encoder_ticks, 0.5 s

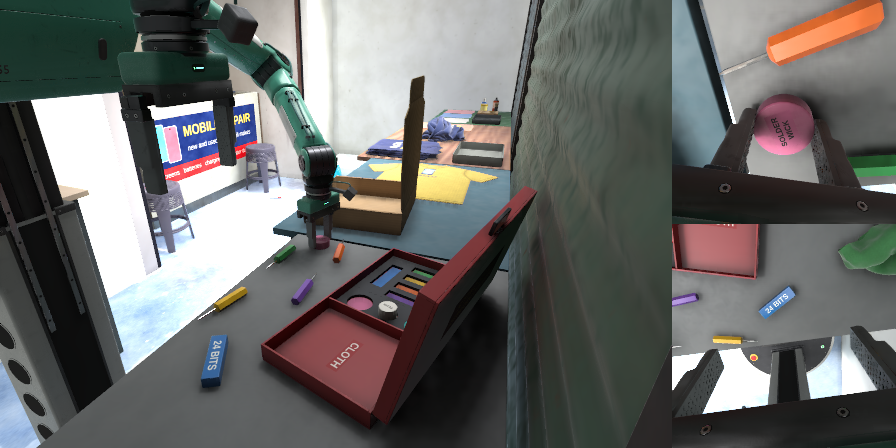R joints 127 11 -138 125 106 -40 90, 419 -67 336, 0 0 -100, 0 -100 0, 110. L joints 15 65 -61 106 48 -60 25, 364 403 20, 0 1 -100, -34 -94 -1, 48. Torso joints 841. Base. Camera 723 -402 448, -33 85 -40, 93 36 -1
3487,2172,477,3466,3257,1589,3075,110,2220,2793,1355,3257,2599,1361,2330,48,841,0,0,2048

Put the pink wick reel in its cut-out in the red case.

3487,2172,477,3466,3257,1589,3075,110,2223,2806,1360,3276,2608,1353,2333,42,841,0,0,2048
